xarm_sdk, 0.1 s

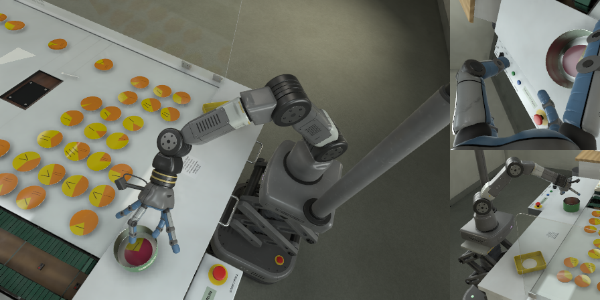R 351 463 162, -11 80 -59, -34 -59 -73, 60, tips 0 -37 123, 95 0 110, 0 37 123, -92 0 112. Camera 201 601 803, 10 -58 -81, -91 -39 17
arm.set_servo_cartesian([351.4, 463.0, 161.8, -128.7, 19.7, -7.3])
arm.set_gripper_position(407)
arm.move_thumb(0.0, -36.9, 123.0)
arm.move_index(95.1, 0.0, 109.6)
arm.move_middle(0.0, 36.8, 123.3)
arm.move_ring(-92.2, 0.0, 112.1)

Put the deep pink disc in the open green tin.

finish()
